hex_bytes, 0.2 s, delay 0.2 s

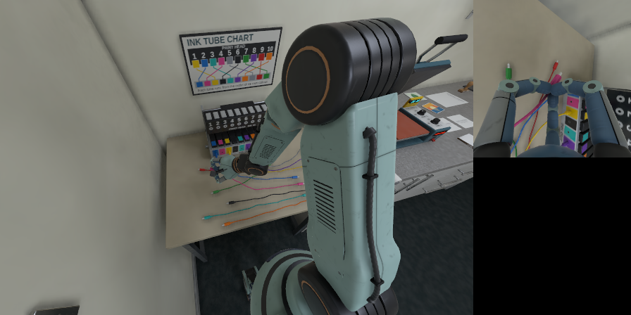R -92 588 398, -64 69 33, 10 -35 93, 1, tips 0 -9 132, 5 3 130, -8 6 133. Base. Head -14 52. Camera 1556, 0 78 62, 100 0 0

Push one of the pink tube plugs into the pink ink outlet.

7648A98896B1788942FFF80080D7F37F37F37F380D7F37F3800800800800800
